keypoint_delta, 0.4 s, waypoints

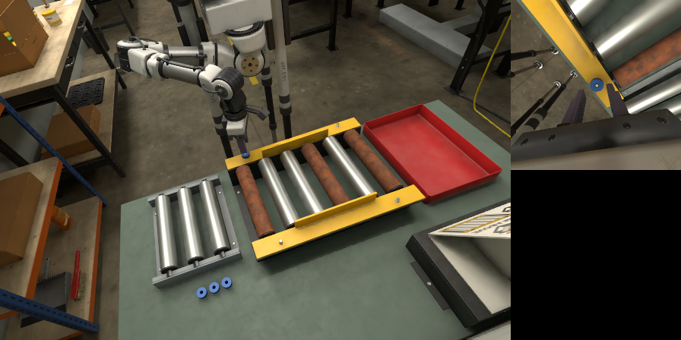R -127 617 631, 1 100 0, -8 0 -100, 38. Base. Camera 768, -11 76 64, 99 15 0

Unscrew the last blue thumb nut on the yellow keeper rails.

R498539500502500499497500500 B500500500
